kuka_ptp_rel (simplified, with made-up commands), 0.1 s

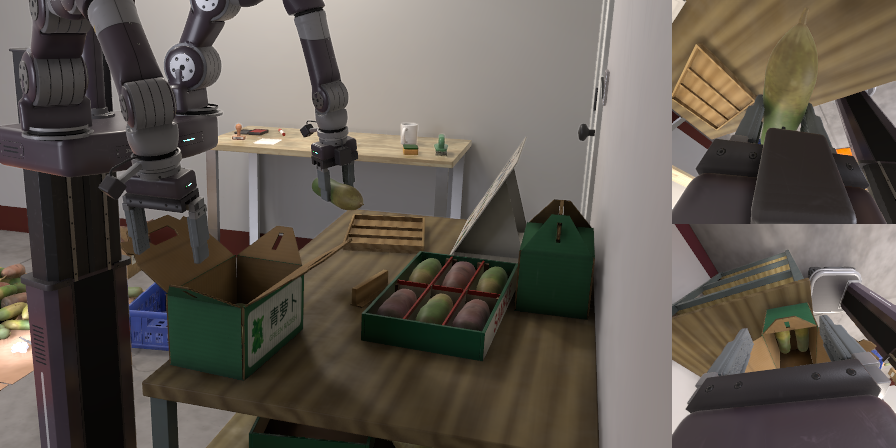R joints 23 36 31 67 11 53 -131, 489 -338 247, -3 17 -98, -98 -18 0, 94. L joints 17 22 38 104 -37 16 -6, 370 324 192, 0 18 -98, -42 -89 -16, 52. Torso joints 950. Base. Camera 1285 -1143 599, -51 82 -27, 84 53 2

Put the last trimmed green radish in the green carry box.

L: PTP_REL {A1 -3.96, A2 -0.36, A3 -0.99, A4 1.07, A5 2.24, A6 0.40, A7 -1.06}
L: GRIP(46.1)
